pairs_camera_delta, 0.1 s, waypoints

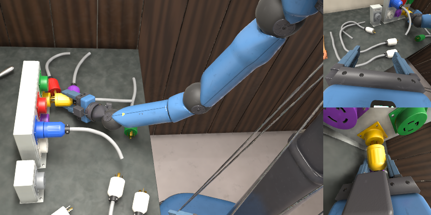R -355 -31 1283, -83 -33 44, 8 -87 -49, 49. L 10 332 920, -85 -7 52, 44 -62 65, 94. Base. Camera 1909, 16 -60 -78

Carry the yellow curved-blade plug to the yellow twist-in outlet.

R: position x=-4 y=+0 z=-1 rotation rx=+0.0 ry=+0.4 rz=+0.7 grip=-9 | L: position x=+0 y=+0 z=+0 | base forward=-1 left=+0 turn_left=+0.0
